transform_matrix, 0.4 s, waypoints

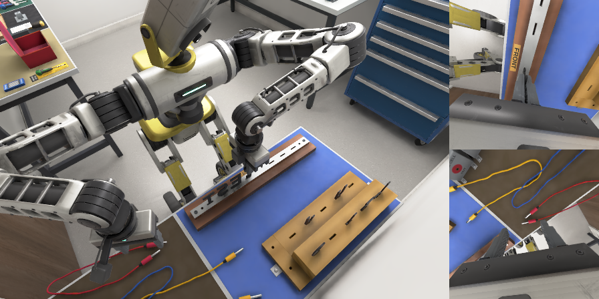R 363 -300 878, 0 0 -100, -44 -90 0, 66. L 313 33 814, 0 0 -100, 100 2 0, 2. Base. Camera 631 -213 1439, -53 29 -79, 56 82 -7
right matrix: 0.898 -0.440 -0.001 0.363 -0.440 -0.898 -0.004 -0.300 0.001 0.004 -1.000 0.878; gripper: 0.066
left matrix: -0.017 1.000 -0.004 0.313 1.000 0.017 0.003 0.033 0.003 -0.004 -1.000 0.814; gripper: 0.002
base: 0.000 0.000 0.000

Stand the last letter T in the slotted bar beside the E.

right matrix: 0.898 -0.440 -0.003 0.363 -0.440 -0.898 -0.004 -0.300 -0.001 0.005 -1.000 0.878
left matrix: -0.017 1.000 -0.004 0.313 1.000 0.017 0.003 0.033 0.003 -0.004 -1.000 0.805; gripper: 0.000
